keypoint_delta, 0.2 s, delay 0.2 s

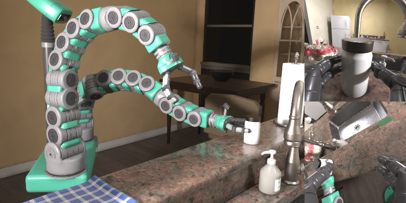R 123 206 1162, 52 82 -24, -82 39 -43, 90, tips 0 -54 145, 12 53 146, -12 53 147. L 399 374 1297, 79 3 -61, -61 -1 -80, 52, tips 0 36 145, 12 -33 147, -12 -33 146. Camera 430, 0 20 98, 100 -2 0

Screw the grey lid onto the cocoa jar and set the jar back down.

R500500500504499502496502498t500500500i500500500m500500500 L501501501500500502496500494t500501500i500499500m500499500
